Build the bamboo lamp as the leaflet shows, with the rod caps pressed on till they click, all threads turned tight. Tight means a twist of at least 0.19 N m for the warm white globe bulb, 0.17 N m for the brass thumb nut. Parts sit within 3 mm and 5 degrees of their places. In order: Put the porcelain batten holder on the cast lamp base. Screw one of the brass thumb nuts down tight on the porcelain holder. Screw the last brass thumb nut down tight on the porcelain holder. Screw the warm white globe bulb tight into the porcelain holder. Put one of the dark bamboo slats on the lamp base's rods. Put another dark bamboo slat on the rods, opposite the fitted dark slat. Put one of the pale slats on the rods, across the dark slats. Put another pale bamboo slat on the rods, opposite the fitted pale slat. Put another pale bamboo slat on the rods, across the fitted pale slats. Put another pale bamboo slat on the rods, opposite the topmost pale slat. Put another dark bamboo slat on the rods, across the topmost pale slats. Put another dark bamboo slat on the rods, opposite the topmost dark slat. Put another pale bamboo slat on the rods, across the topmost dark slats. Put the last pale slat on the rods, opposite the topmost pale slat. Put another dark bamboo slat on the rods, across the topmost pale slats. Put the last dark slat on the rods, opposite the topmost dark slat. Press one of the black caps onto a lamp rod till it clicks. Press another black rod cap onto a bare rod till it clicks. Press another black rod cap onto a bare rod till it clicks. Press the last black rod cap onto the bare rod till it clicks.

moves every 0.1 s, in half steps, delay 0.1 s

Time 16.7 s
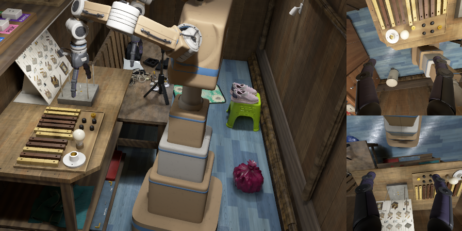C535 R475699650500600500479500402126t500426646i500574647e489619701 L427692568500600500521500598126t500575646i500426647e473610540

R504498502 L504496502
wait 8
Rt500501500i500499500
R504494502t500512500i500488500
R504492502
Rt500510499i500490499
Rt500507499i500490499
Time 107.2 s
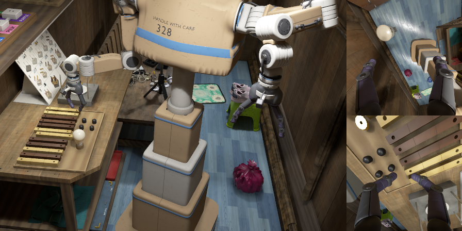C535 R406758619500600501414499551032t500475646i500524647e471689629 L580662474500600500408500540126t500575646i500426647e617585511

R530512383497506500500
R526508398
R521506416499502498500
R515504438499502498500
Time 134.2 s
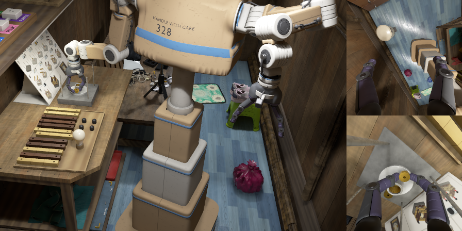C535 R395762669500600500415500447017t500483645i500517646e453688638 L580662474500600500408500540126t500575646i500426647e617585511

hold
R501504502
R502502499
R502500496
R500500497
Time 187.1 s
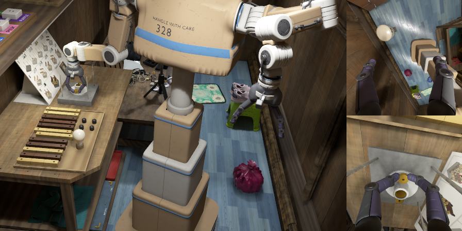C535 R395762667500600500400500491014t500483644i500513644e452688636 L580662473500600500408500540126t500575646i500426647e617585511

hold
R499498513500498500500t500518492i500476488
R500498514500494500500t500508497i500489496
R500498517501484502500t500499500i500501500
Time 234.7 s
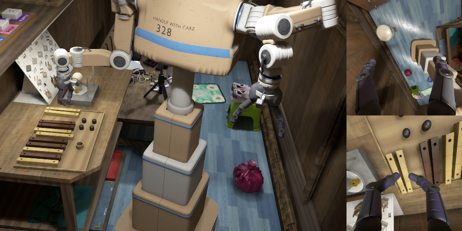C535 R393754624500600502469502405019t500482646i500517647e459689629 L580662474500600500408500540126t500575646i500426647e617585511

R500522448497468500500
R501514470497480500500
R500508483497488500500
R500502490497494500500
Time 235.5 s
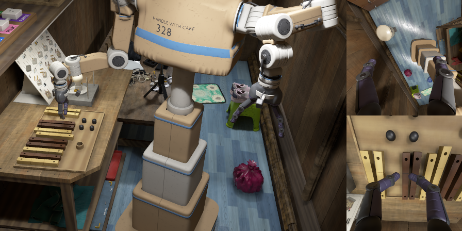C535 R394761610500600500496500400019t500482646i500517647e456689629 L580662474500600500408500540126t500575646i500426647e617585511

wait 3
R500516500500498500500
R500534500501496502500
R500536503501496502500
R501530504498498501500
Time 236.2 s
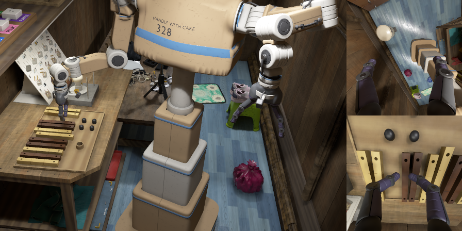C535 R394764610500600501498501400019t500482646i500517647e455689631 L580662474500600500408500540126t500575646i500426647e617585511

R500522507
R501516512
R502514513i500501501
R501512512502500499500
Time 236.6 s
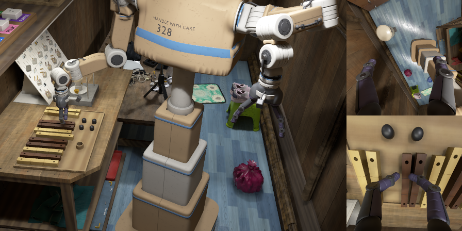C535 R394769610499600499499499400019t500482646i500518645e453689632 L581662474500600500408500540126t500575646i500426647e617585511

Ri500500502
Ri500499503
hold
R502500506
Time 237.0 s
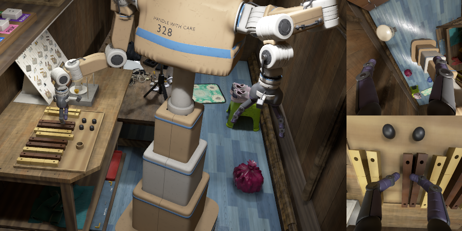C535 R394769611499600499500499400020t500482646i500519645e453689632 L581662474500600500408500540126t500575646i500426647e617585511

R501488504i500498503
R501476502
R500466497i500498501
R501464494i500499499
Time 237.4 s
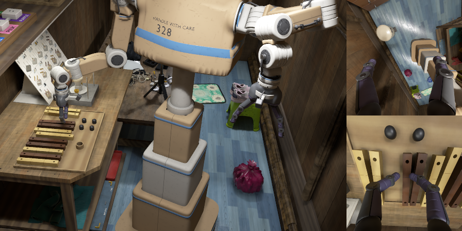C535 R393766611500600500499500400019t500482646i500518648e454689632 L580662474500600500408500540126t500575646i500426647e617585511

R501470494i500500499
R502482499
hold
R500498503
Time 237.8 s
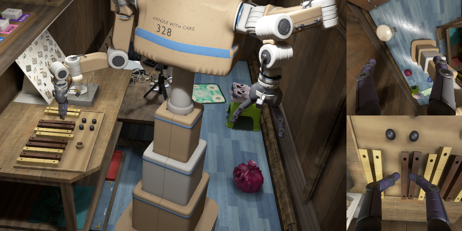C535 R394761610500600500499500400019t500482646i500517647e456689630 L580662474500600500408500540126t500575646i500426647e617585511

hold
hold
hold
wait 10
R500516503500498500500
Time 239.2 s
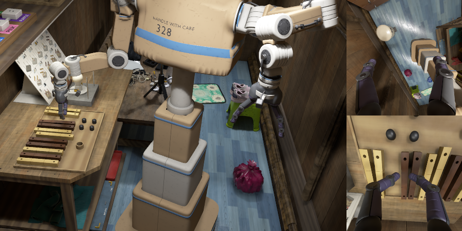C535 R394761610500600500499500400019t500482646i500517647e456689630 L580662474500600500408500540126t500575646i500426647e617585511

R500532503500496500500
R501536504
R501530504
R501524509
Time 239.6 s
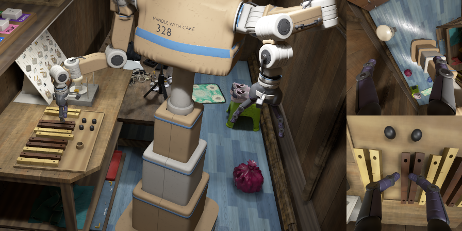C535 R394767610500600501501501400019t500482646i500517647e453689632 L580662474500600500408500540126t500575646i500426647e617585511

R499516513
R501508512
Rt500501500i500501500
R501500502
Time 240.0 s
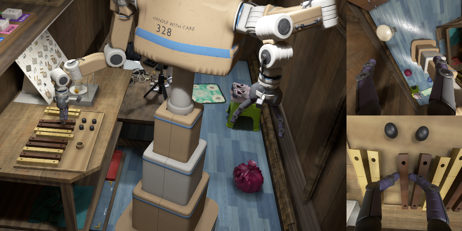C535 R393770612500600500501500400019t500482646i500517647e452688633 L580662474500600500408500540126t500575646i500426647e617585511

hold
Rt500505498i500494498
R501500502t500515494i500481492
R501502502t500523489i500469483
Rt500525487i500465480
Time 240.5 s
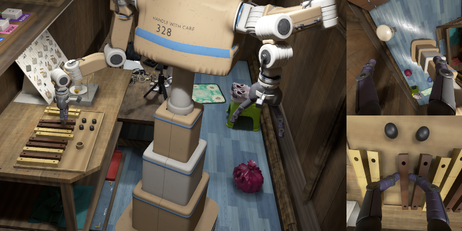C535 R394771612500600500501500400014t500484645i500515645e452688633 L580662474500600500408500540126t500575646i500426647e617585511

Rt500524488i500466481
hold
R500498500
R500492500
R501482502
R500466503
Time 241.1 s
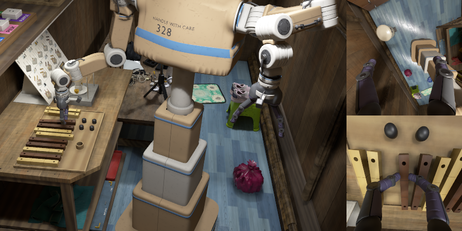C535 R394770611500600500501500400013t500485645i500515645e452689633 L580662474500600500408500540126t500575646i500426647e617585511

R501456502
R501456502
R501464502
R498478501
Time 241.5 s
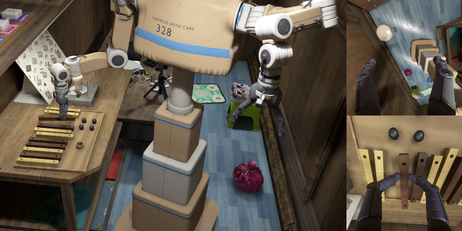C535 R394763612500600500501500400013t500485645i500515645e455689631 L580662474500600500408500540126t500575646i500426647e617585511

hold
hold
R502476503500512500500
R504452502500528500500
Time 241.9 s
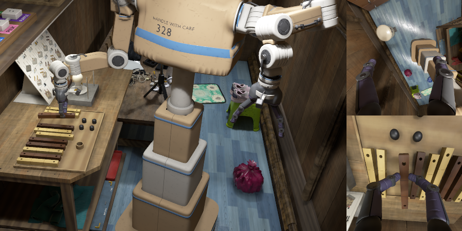C535 R393760612500600500500500400013t500485645i500515645e457689629 L580662474500600500408500540126t500575646i500426647e617585511

R508422501500546500500
R511400502499558498500
R512392504499564498500
R512394504502566499500
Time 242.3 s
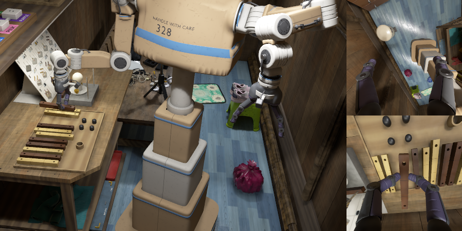C535 R395746612500600500472500404013t500485645i500515645e461689623 L580662474500600500408500540126t500575646i500426647e617585511

R510418503502552499500
R504444502499534498500
R501468502499518498500
hold
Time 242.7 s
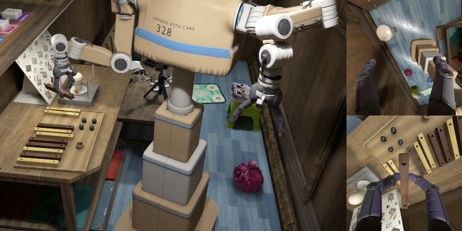C535 R397728612500600499438499421013t500485645i500515645e461689619 L580662474500600500408500540126t500575646i500426647e617585511

R500498503502500499500
hold
hold
B499500500
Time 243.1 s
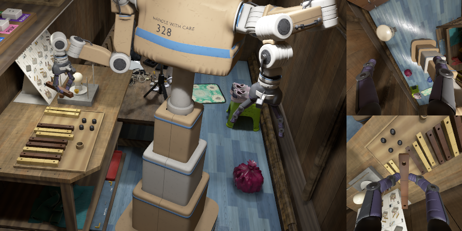C535 R397727612500600500436500423013t500485645i500515645e460689619 L580662474500600500408500540126t500575646i500426647e617585511

R501498502 B493497500
B482493500
B470489500
B458484499
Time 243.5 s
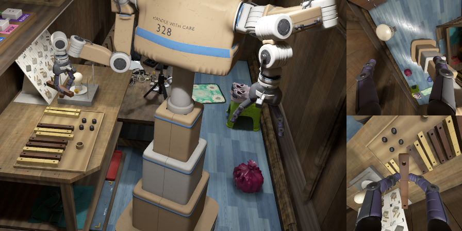C535 R397727616500600500436500423013t500485645i500515645e461689626 L581662478500600501408500540126t500575646i500426647e619585519

B449481499
B444479499
B441478499
B442478500
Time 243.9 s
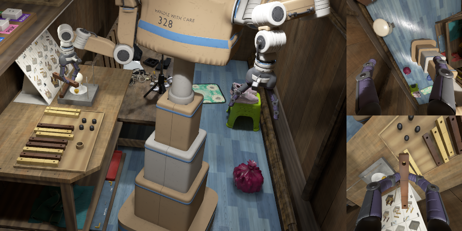C535 R398727638500600500436500423013t500485645i500515645e462689644 L581661499500600500409500540126t500575646i500426647e619585537

B447480500
B454483499
B463486499
B476491500
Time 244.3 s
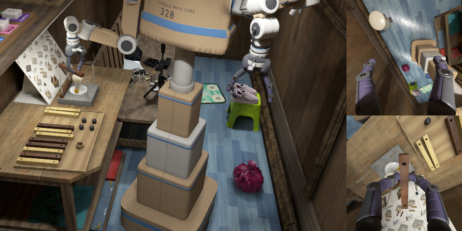C535 R399727662500600500436500423013t500485645i500515645e463689668 L582661523500600500409500540126t500575646i500426647e619585560

B490496500
hold
hold
hold
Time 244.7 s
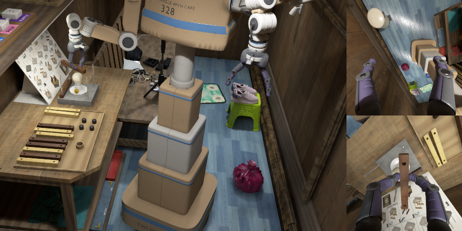C535 R400727668500600500436500423013t500485645i500515645e463689675 L582661530500600500409500541126t500575646i500426647e619585566

hold
hold
hold
hold
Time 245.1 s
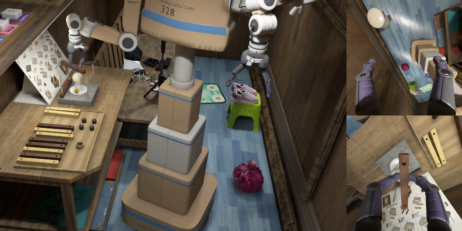C535 R400727668500600500436500423013t500485645i500515645e463689675 L583662529500600500409500540126t500575646i500426647e620585567

hold
R504498502500512500500
R507498503500524500500
R510500503501540502500
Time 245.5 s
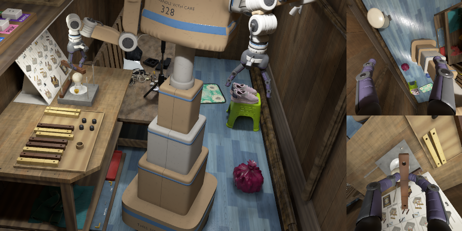C535 R400727668500600500433500425013t500485645i500515645e464689675 L582662529500600500409500541126t500575646i500426647e620585566

R512502504501554502500
R515502504501562502500
R514502502501564502500
R514502502503564500500
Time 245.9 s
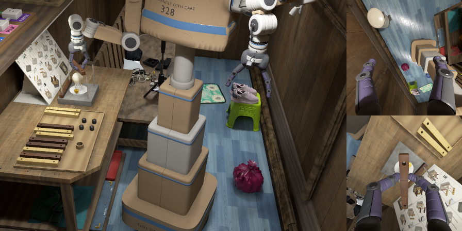C535 R403728668500600501412500453013t500485645i500515645e466689678 L583662529500600500409500540126t500575646i500426647e620585566

R514502502502562499500
R511500505500552500500
R507500503500538500500
R507500503500526500500
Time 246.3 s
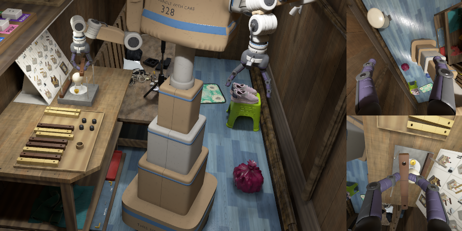C535 R405728668500600502400500495013t500485645i500515645e468690682 L583662529500600500409500540126t500575646i500426647e620585566

R504500502500518500500
R501498502500510500500
R501498502500506500500
hold
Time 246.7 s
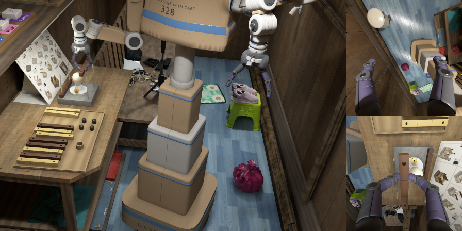C535 R406729668501600503400500510013t500485645i500515645e469690683 L583662529500600500409500540126t500575646i500426647e620585566

hold
hold
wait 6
R498498504
hold
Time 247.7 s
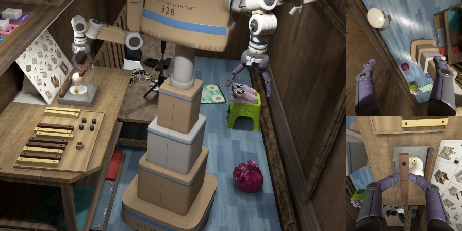C535 R406729668501600503401500511013t500485645i500515645e469690683 L583662529500600500409500540126t500575646i500426647e620585566

hold
hold
R511498502
R527498500
R534504500502500499500
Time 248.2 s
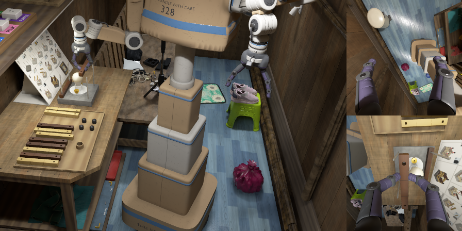C535 R407729668501600503401500511013t500485645i500515645e469690683 L583662529500600500409500540126t500575646i500426647e620585566

R527510500
R514516502
R504520502500500500500
R501516502
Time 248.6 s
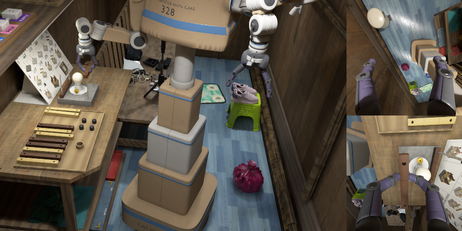C535 R412731668501600504401501511013t500485645i500515645e474689685 L583662529500600500409500540126t500575646i500426647e620585566

R500506503
hold
hold
R500500503
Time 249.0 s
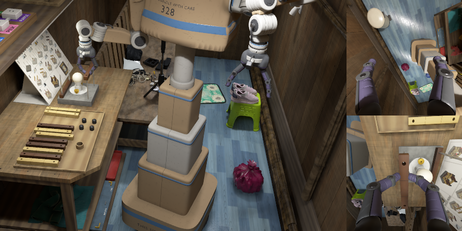C535 R412733668501600504401501511013t500485645i500515645e475689685 L583662529500600500409500541126t500575646i500426647e620585566

R500516503
R500534503
R500558503
R500572503
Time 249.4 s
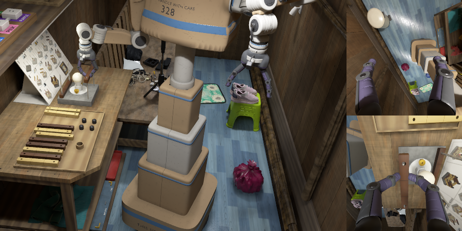C535 R412738668501600504401501511013t500485645i500515645e475689686 L583662529500600500409500540126t500575646i500426647e620585566

R498582501
R498582501
R500570503
R500556503
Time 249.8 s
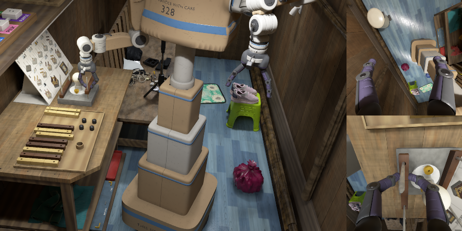C535 R412756668501600504401501511013t500485645i500514645e475689689 L583662529500600500409500540126t500575646i500426647e620585566

R500538503
R500522503500500500500t500518492i500474487
R498512501t500506498i500490497
Rt500499500i500501500
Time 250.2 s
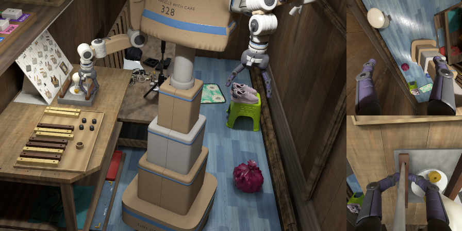C535 R412764668501600504401501511014t500484645i500515645e473689690 L583662529500600500409500540126t500575646i500426647e620585566

Rt500498500i500503500
Ri500502500
R500498503
hold
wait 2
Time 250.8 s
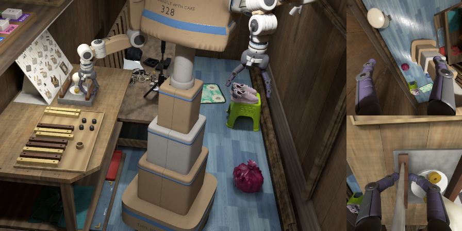C535 R412764668501600504401501511019t500481646i500517646e473689690 L583662529500600500409500540126t500575646i500426647e620585566

hold
R501482502t500501499
R500466500500496500500
R492464496500482500500t500503499i500496499
R483470490499466498500t500506499i500490497
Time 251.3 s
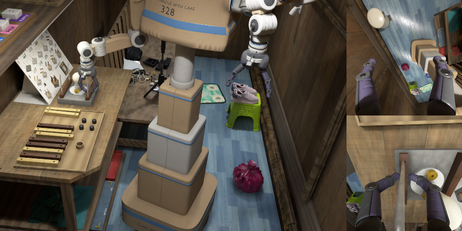C535 R412760668501600504400501508018t500482645i500517646e474689690 L583662529500600500409500540126t500575646i500426647e620585566

R469478488497450500500t500497501i500502501
R459486490497438500500t500497502i500505502
R454494484497432500500
R456498472499430498500
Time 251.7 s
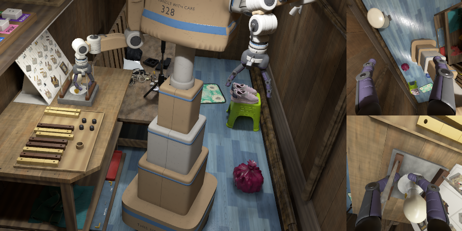C535 R404756664500600503407501464019t500482646i500517646e467690686 L583662529500600500409500541126t500575646i500426647e620585566

R460502455498430501500
R468506442497430500500
R478508427497430500500
R484506418497430500500
